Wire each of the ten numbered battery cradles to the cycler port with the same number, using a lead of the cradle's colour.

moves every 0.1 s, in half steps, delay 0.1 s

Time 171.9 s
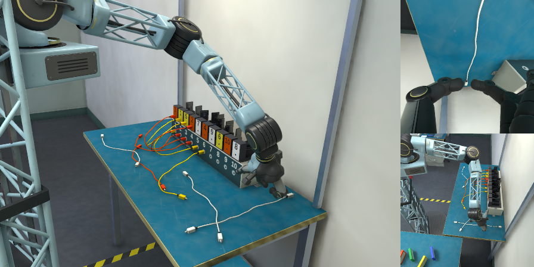C522 R563650500523590537444482581014t500480658i530624657m500517661r470624657e477529548

R577526585484502501500e480520513
R572524581484502501500e490520503
R562526571487502500500e495524496
R550528557490502500500
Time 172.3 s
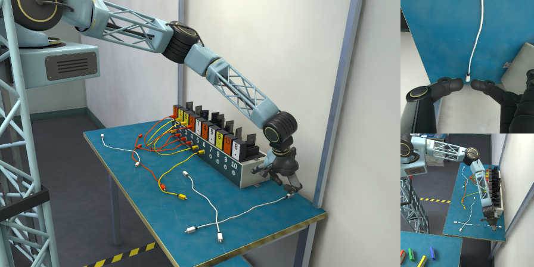C522 R579655516522594526445490583014t500480658i530624657m500517661r470624657e476534547

R533530537
R516530519497500498500
R504522508
hold
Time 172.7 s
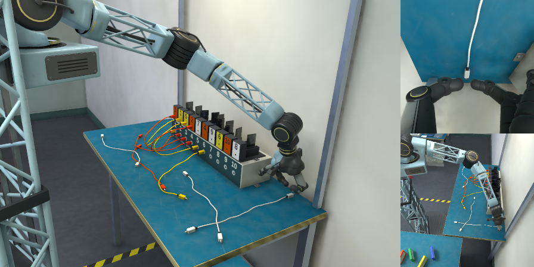C522 R584661522522595523445493583014t500480658i530624657m500517661r470624657e477538545

hold
hold
R497504500506500495500
R494510498513500492500
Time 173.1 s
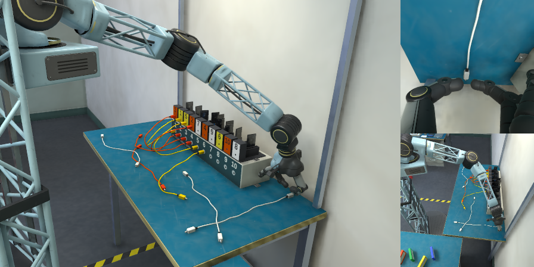C522 R585662522522595523445493583014t500480658i530624657m500517661r470624657e476538545

R494514495520502487500
R495518494521502486500
R495522494519500484500
R494526495518498486500
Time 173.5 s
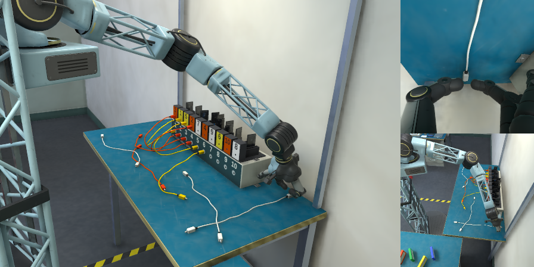C522 R584665522531589534445487583014t500480658i530624657m500517661r470624657e477540543

R495528496512500491500
R498526496505500496500t500502500m500498500
R500514503t500505500m500494500
R499506502
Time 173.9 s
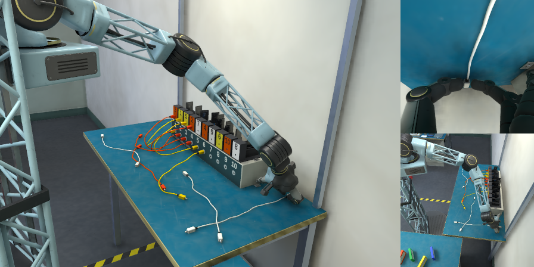C522 R583670521535584540444484581012t500481658i530624657m500516661r470624657e478543541

Rt500505500m500494500
Rt500499500m500499499
R500502500t500503497i500498502m500492494r500498502
Rt500507495i500495504m500485490r500494505
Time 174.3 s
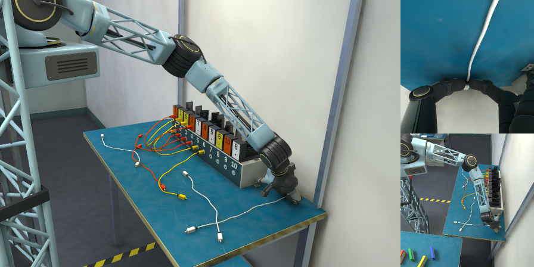C522 R583670522535584541444485581006t500484659i530624657m500513662r470624657e478543541

Rt500511493i500493506m500480487r500493506
Ri500492506m500481488r500492506
R500498500i500492506r500492506
R498484499t500511494i500492506m500481489r500492506
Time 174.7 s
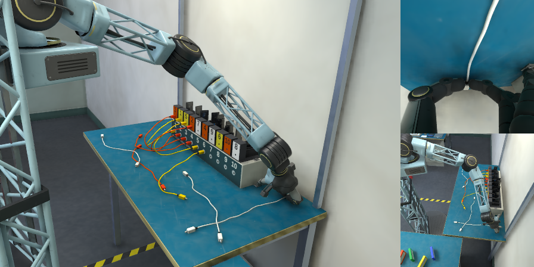C522 R583671522535584540444485581006t500484658i530618662m500513660r470618663e478543541

R495466496t500509495i500492505m500484491r500492505e496482515
R481452488t500506497i500492505m500490495r500492505e487474528
R461448479499500502500t500505497i500492505m500492496r500492505
R442444467495500504500t500506496i500492505m500491495r500492505
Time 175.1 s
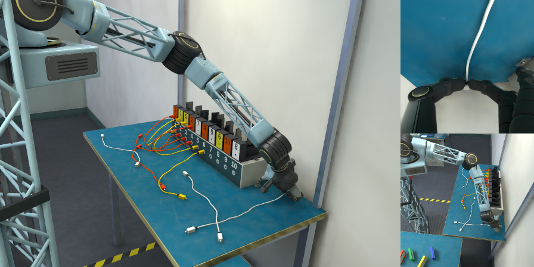C522 R582665521535584541444485581006t500483659i530608669m500512660r470608669e477540544

R430440460495500504500t500507495i500492504m500490494r500492505
R419440455494502505500t500508495i500491504m500488494r500493504
R416440452494502505500t500509494i500493503m500487492e473462540
R414442451494500505500t500510494m500485492e470470537
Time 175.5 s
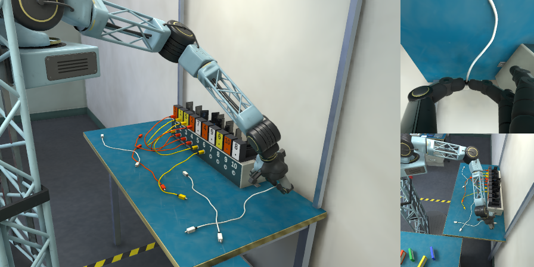C522 R568653513534586537445486582006t500483659i530599674m500512660r470599675e472531553

R414442448494500505500t500510493m500485491r500499500e473470532
R413444450494500505500i500499501e476468529
R413444450494500508500r500499500e478468526
R413446450494500508500r500498501e480470523
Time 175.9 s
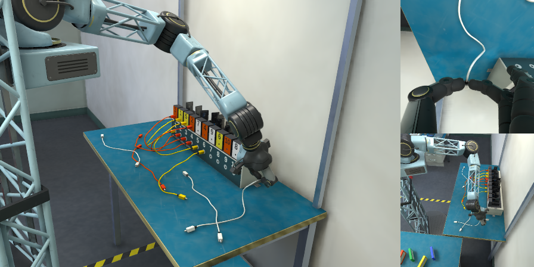C522 R548640501532589533446489583006t500483659i530595676m500512660r470596676e465523562

R413444450494500505500e479474522
R413444450494500505500e481476518
R413442450494500505500e482478517
R416440452494500505500e488472513
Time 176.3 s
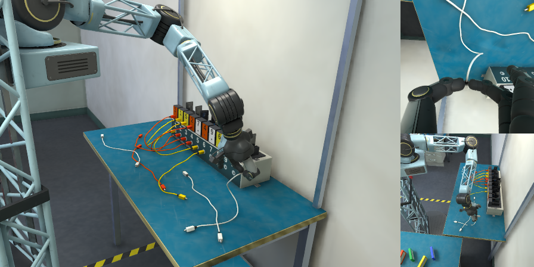C522 R532630492529591529446490584006t500483659i530595676m500512660r470595677e461519565

R419436452492500507500e489472512
R420432453494500508500e493472510
R422430454495500506500e495476506
R427424458494500505500e494472505
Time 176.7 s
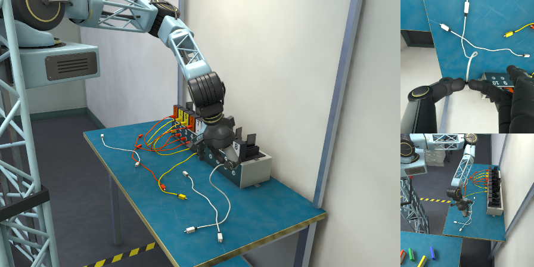C522 R513615481526593525447493584006t500483659i530595676m500512660r470595677e458512568

R430418460494500505500e495464506
R441408466e499458504
R453400473496502505500e499450502
R478394486
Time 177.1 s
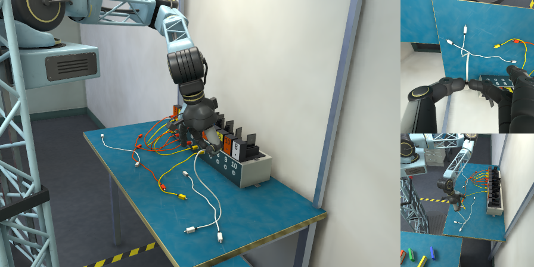C522 R501600475524595521447494585006t500483659i530595676m500512660r470595677e457507569

R496392499e487430508
R513386512499500502500e474426515
R520392523e463430520
R519402544499502502500e441432526
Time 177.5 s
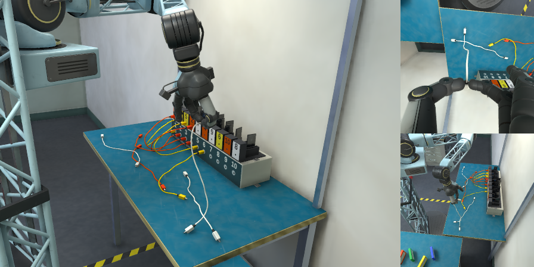C522 R499578474523595520448495585006t500483659i530595676m500512660r470595677e454493571

R509424562e421450536
R488464583499502504500e396480549
R468504596498500506500e378506556
R455530601495500506500e362522554
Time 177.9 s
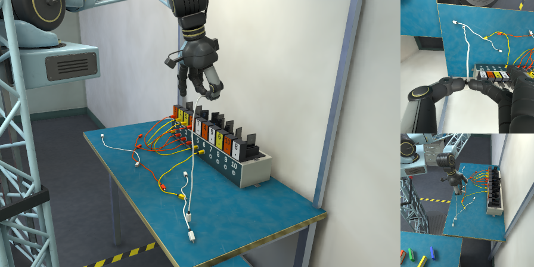C522 R499563488521596519449495586006t500483659i530595676m500512660r470595677e432484581

R448538596494500508500e360526548
R446544592497500508500e368530536
R447548591498500506500e370530528
R449552589e371526519
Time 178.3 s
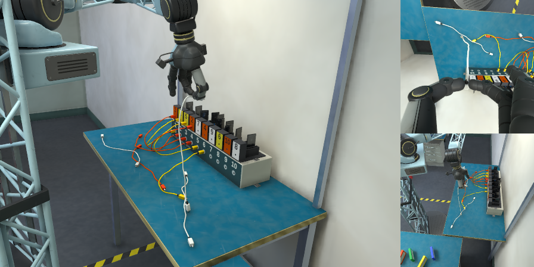C522 R490570505517597516449495586006t500483659i530595676m500512660r470595677e411488588

R448554586500500500500e372524512
R449556585502500497500t500511493m500485492e375528504
R453558583504500495500e380530498
R461564583e393530493
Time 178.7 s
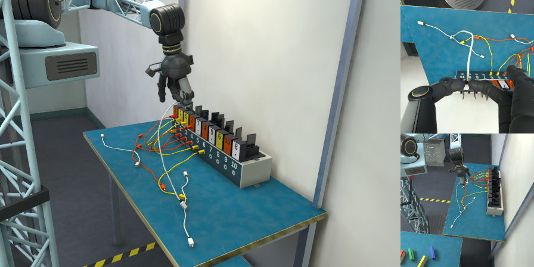C522 R479581524517597515450495586006t500483659i530595676m500512660r470595677e384494591

R466570582504500498500e407532491
R479578579504500495500
R489584574504498495500
R500588570e465544494
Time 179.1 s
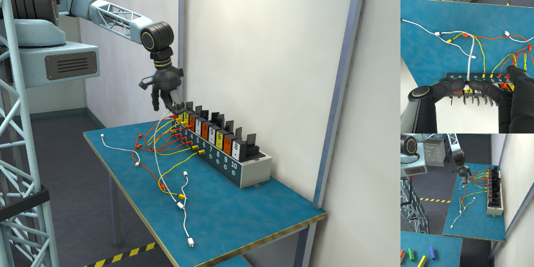C522 R472596540519597517450495586006t500483658i530595676m500513661r470595677e364501589

R511592566502500497500e482552494
R520594560502500497500e496562495
R525594556504500498500e510562497
R531596553507500498500e520566497
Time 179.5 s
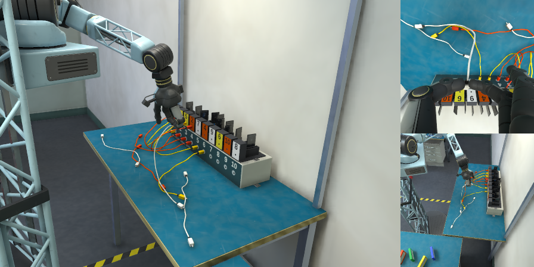C522 R474615554521596518450495586006t500484658i530595676m500513661r470595677e359511587

R533598552511498496500e525566496
R537598547515498494500e532572494
R541596543520500493500e537580490
R543594532529500492500e558570493
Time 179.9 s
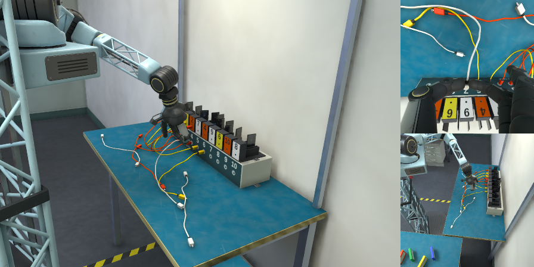C522 R480635565523594523449491586006t500484658i530595676m500513661r470595677e364525587

R545588526536498489500e580554497
R543576519536496489500e594534501
R541564515532496491500e590534497
R535546514522496494500e580520497
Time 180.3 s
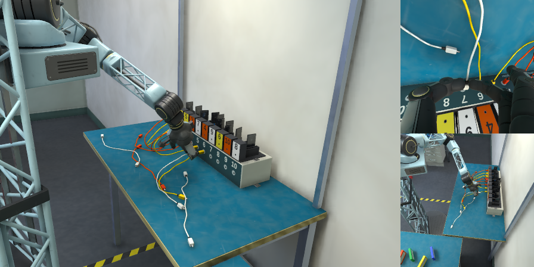C522 R488653572528586543448476582006t500484658i530595676m500513661r470595677e378536586

R527532510512498497500e567502500
R518516506e545488503
Rt500509494m500487493e519494502
R501498498501500498500t500506496i500499500m500492496r500499500
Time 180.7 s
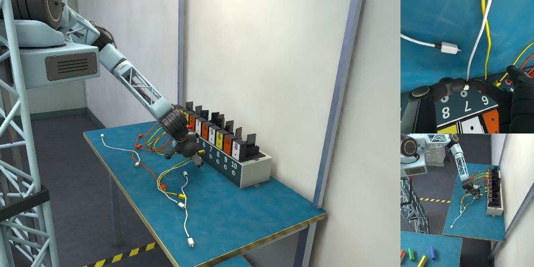C522 R493660575530580552446469578006t500484658i530595676m500513661r470595677e391537586

Rt500505496m500493496
hold
R503500500i500501500
R512500504500498500500r500501500
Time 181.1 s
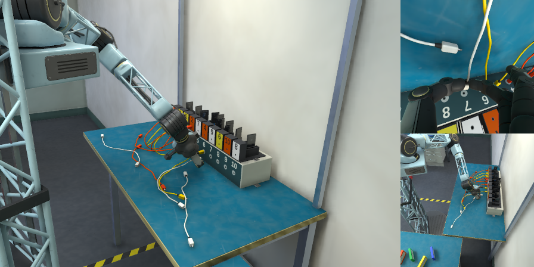C522 R494660575530580552446469578006t500484658i530593676m500513661r470593677e391537586

R522500511500496500500
R531500516501494498500
R532500517501494498500
R529500514
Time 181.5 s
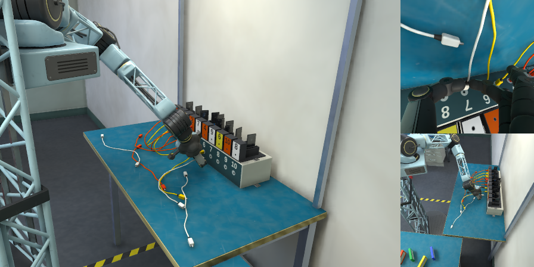C522 R497660577529579553444469577006t500484657i530595676m500513661r470595677e394538585

R523500512500498500500
R517500510
R512498507
R509498504
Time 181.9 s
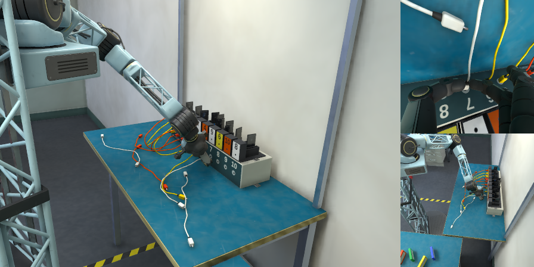C522 R503660580528579554442469576006t500484657i530595676m500513661r470594677e399538585

R508500503
R506500502
Rm500490494
Rt500505498m500488493
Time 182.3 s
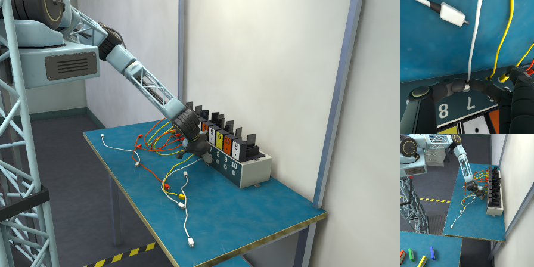C522 R504660580528579554442469576006t500484657i530595676m500514661r470594677e399538585

Rt500506497m500486492
R503500502t500508496i500501499m500483490r500501499
R506500505t500513493i500502499m500476484r500502499
R511502508t500514492i500501499m500475483r500501499
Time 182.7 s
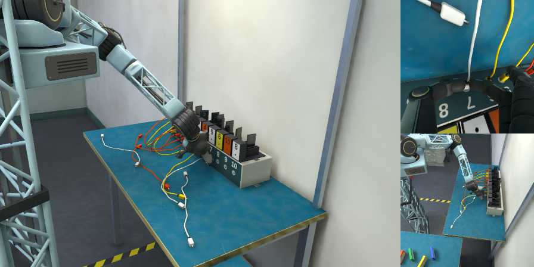C522 R504660580528579554442469576006t500484657i530595676m500514661r470594677e399538585

R514502511m500474483
R516502515i500499500r500499500
R518500516501496498500
R516502515501494498500e506514495
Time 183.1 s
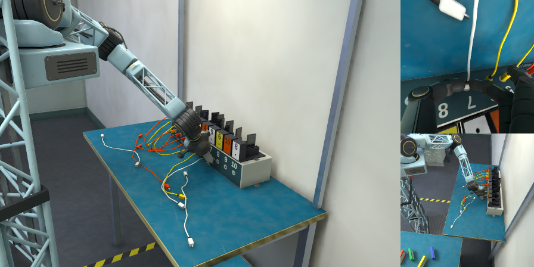C522 R505660581528579554442469576006t500484657i530595676m500514661r470595676e401538585

hold
R515500514
hold
hold
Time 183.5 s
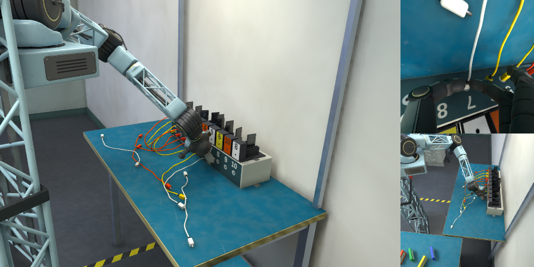C522 R506660581528579555440469574006t500484657i530595676m500514661r470595676e401540584

hold
R505500506t500510495m500481489
R494500501t500503498m500494497
R491500498t500499500m500501500
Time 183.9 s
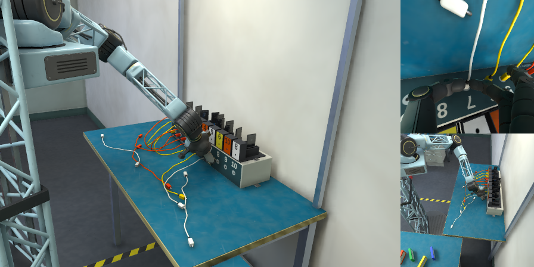C522 R506660581528579555440469574006t500484657i530595676m500514661r470595676e400540584

R490500497
R489490492t500499500m500502500
R485478484t500498500m500502500
R483464470499506502500t500497500i500502499m500504500r500502499
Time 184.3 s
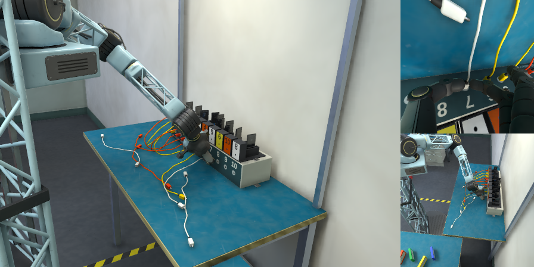C522 R504659580528579555440469574008t500483657i530595676m500515661r470595676e399539585

R484460458497514500500i500513494r500514493
R484470448494526501500t500499500i500517491m500502499r500520489e473462512
R483484445493534502500i500520488m500500499r500520488e472464511
R483496445492540504500i500517488r500516489e477460510
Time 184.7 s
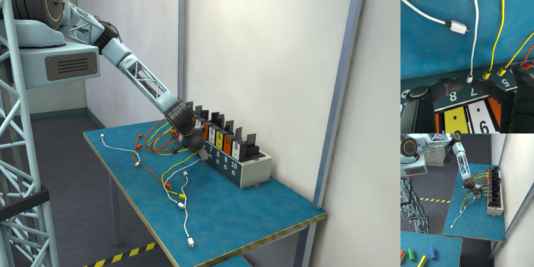C522 R500652570535581548453471584013t500481657i530610668m500518661r470612667e394531587

R485500446491540506500i500513490r500511491e484456511
R483504445491540506500i500508493r500508494e490456510
R482506444491540506500i500505496
R482504444492540504500
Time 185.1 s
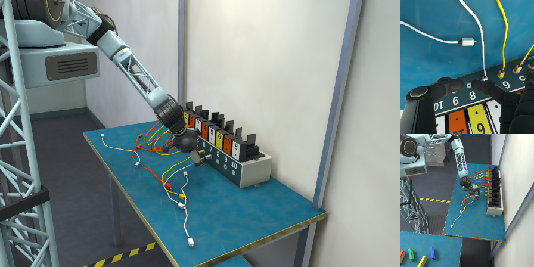C522 R497653560543584534476474594013t500481657i530622658m500517660r470623658e392525589

R483504440492540507500r500501499
R481504438492540507500
R481504436492542507500e523460502
R479506434494540508500e532462501
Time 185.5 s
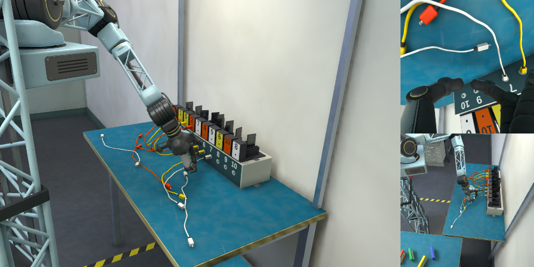C522 R493654547547587517505478597013t500481657i530625657m500517660r470624657e395516590

R479504434494540508500e547460497
R482504434494540508500e552458497
R481506436496540509500e559460494
R482504437497540510500e572456491
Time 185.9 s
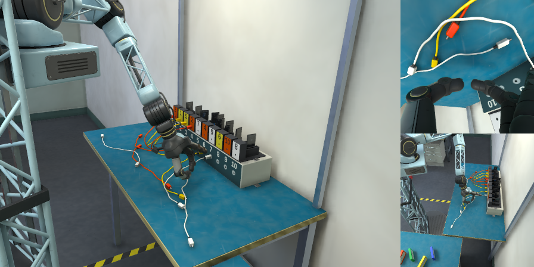C522 R489655533545589501533482593013t500481657i530625657m500517660r470625657e402509590

R481504438497540510500
R484504441497540510500
R483504442497540510500
R483504445500540510500
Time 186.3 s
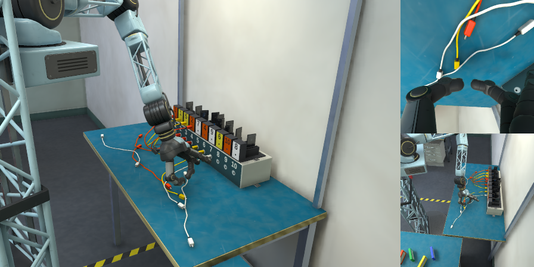C522 R485656520537592488559487580013t500481657i530625657m500517660r470625657e417501587

R483506445500540510500
R485510446500540510500
R484516451500536510500
R491524466500526507500
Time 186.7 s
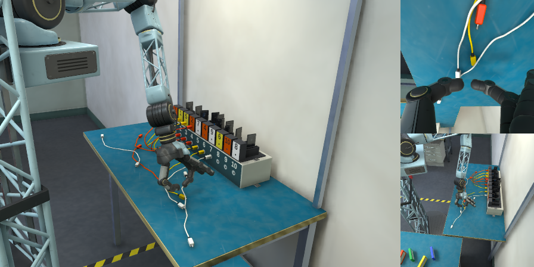C522 R481657509527594479580491560013t500481657i530625657m500517660r470625657e436494581

R496530482499514504500
R498524496
hold
hold
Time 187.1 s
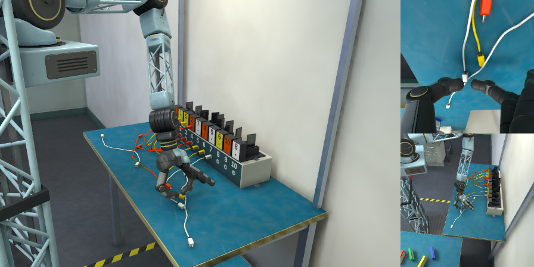C522 R480662506522595477585493552013t500481657i530625657m500517660r470625657e446496576

hold
R498504499496494495500
R497508498492488487500
R491514498489484482500
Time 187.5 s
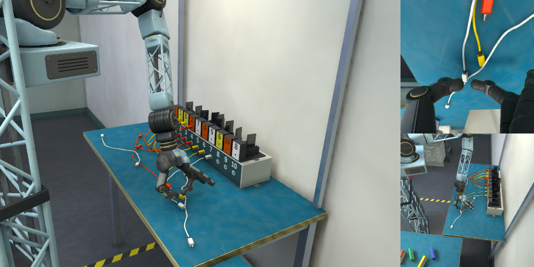C522 R480663505524594476583492555013t500481657i530625657m500517660r470625657e444497577

R491516498487482478500e353588550
R495520496487480478500
R495524496488482479500
R497526500492488484500
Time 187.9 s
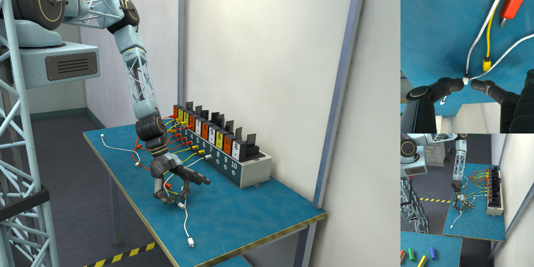C522 R479666505540587472575486565013t500481657i530625657m500517660r470625657e417514586

R497526500496494492500t500501501m500498500
R501518498t500505501m500495500
R501510498m500495500
Rt500505500m500494500
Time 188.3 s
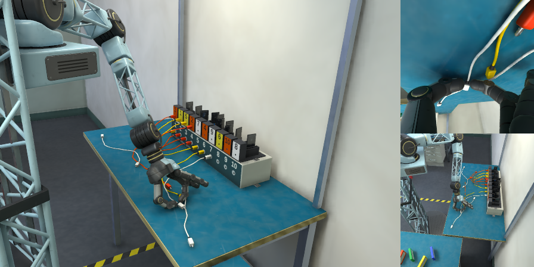C522 R479671504546584472571485568009t500483658i530625657m500515661r470625657e403525587

Rt500500499m500498499
Rt500504497i500497503m500491495r500497503
Rt500509495i500493506m500484490r500493506
R500500500t500512493i500493506m500479487
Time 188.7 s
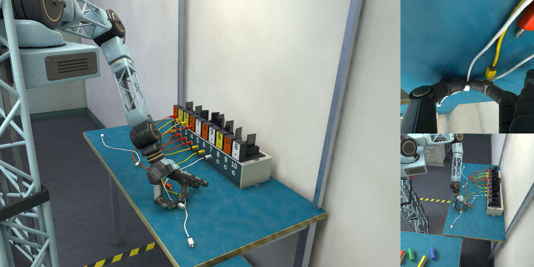C522 R479671505546584472571484568006t500484658i530624658m500514661r470624658e403526587

Ri500492506r500492506
Ri500492506r500492506
R500498500t500509495i500492506m500485491r500492506
R500486500t500505497i500492505m500490495r500492505
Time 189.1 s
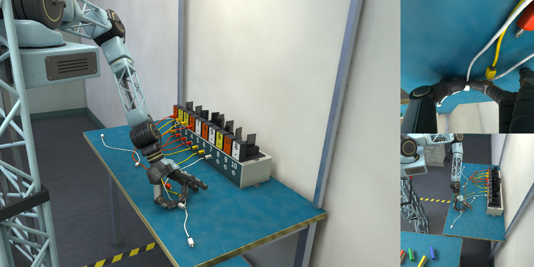C522 R479671505546584472571484568006t500485658i530614666m500514661r470614665e403526587

R499470502500498500500i500492505m500491495r500492505
R494458515501490498500i500492505r500492505
R489452532501480498500t500504497i500492505r500492505
R483456550503472500500t500505497i500493504r500492504
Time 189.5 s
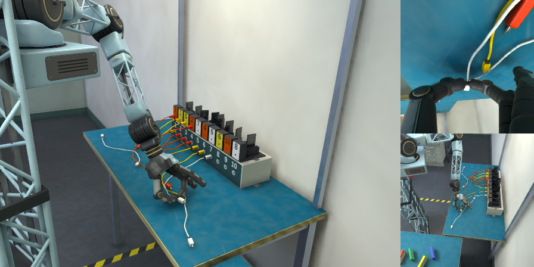C522 R478664507547584474568484572006t500485658i530605672m500514661r470605672e401522588

R480462560504466498500t500504498i500496502m500492496
R478470566504462498500m500491495e402498501
R477472568504462498500t500505497i500498500m500490495r500496501e407500498
R481476573506462499500t500506496i500498501m500489494e421498496
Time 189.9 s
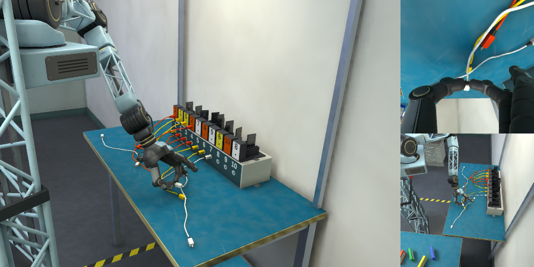C522 R474657519552584488548482585006t500484658i530599675m500513661r470598675e385518590

R487478578506462499500t500507496i500497501m500488493e430500493
R491482583504462501500t500508495i500497501m500487492e438498493
R490482587504462501500t500507496m500488493r500500501
R493484592506462502500t500508496m500487493
